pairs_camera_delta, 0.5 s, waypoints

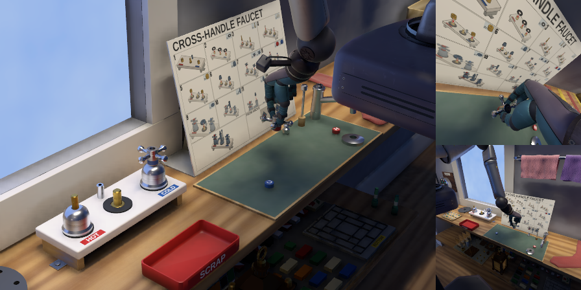R 132 -64 1471, -1 88 47, -41 -43 80, 7, tips 15 31 124, 16 62 126, 7 44 63, -10 41 57, -22 42 51. Base. Camera 734, 1 -88 -47

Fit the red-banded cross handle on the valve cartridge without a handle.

position x=-96 y=+17 z=-96 rotation rx=-0.2 ry=-15.4 rz=-8.4 grip=-7 thumb thumb_x=+1 thumb_y=+17 thumb_z=-5 index index_x=+3 index_y=-17 index_z=-6 middle middle_x=+0 middle_y=+0 middle_z=+0 ring ring_x=+0 ring_y=+2 ring_z=-1 little little_x=+0 little_y=+0 little_z=+0 | base forward=+0 left=+0 turn_left=+0.0
